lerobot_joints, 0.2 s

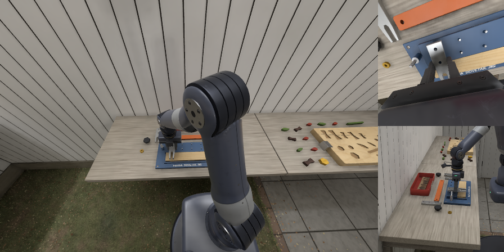R joints -34 33 97 0 50 34, 403 232 64, 0 0 -100, 0 -100 0, 31. Torso joints 499. Base. Camera 19 151 673, 66 -3 -75, -4 -100 0
{"j1.pos": -34.0, "j2.pos": 33.0, "j3.pos": 96.6, "j4.pos": 0.1, "j5.pos": 50.3, "j6.pos": 34.1, "grip.pos": 28, "t1.pos": 499.2, "forward.pos": 0.0, "left.pos": 0.0, "turn_left.pos": 0.0}

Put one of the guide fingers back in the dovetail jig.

{"j1.pos": -34.1, "j2.pos": 33.7, "j3.pos": 97.2, "j4.pos": 0.1, "j5.pos": 49.1, "j6.pos": 34.2, "grip.pos": 0, "t1.pos": 499.2, "forward.pos": 0.0, "left.pos": 0.0, "turn_left.pos": 0.0}
